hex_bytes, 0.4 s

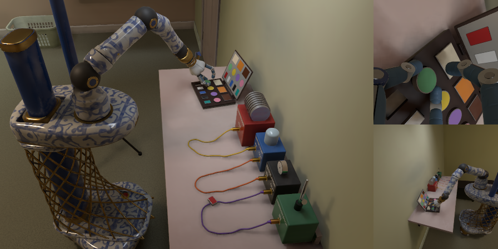R 119 963 1516, 62 77 15, 59 -33 -74, 37, tips 0 -29 146, 21 12 145, -23 14 146. Base. Camera 1002, 0 65 76, 100 0 0

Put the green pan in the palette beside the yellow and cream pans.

81181381D7CF89281BC258007F181080B8118117E281B816800800800
